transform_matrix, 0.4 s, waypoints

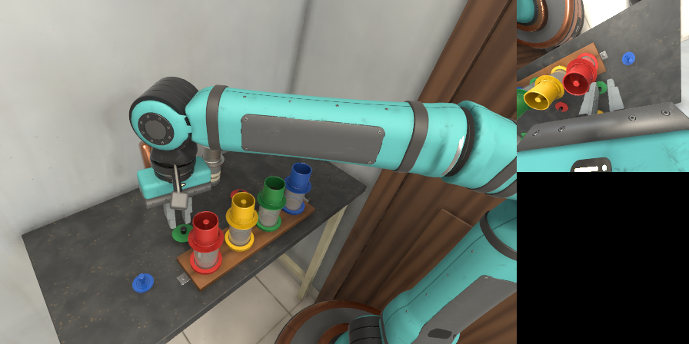R 395 395 183, 0 0 -100, 0 100 0, 17. Camera 32 492 613, 62 -46 -63, -51 -85 12
matrix: -1.000 0.001 0.001 0.395 0.001 1.000 0.001 0.395 -0.001 0.001 -1.000 0.183; gripper: 0.017

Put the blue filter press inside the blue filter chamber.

matrix: -1.000 0.001 0.000 0.404 0.001 1.000 0.003 0.469 0.000 0.003 -1.000 0.127
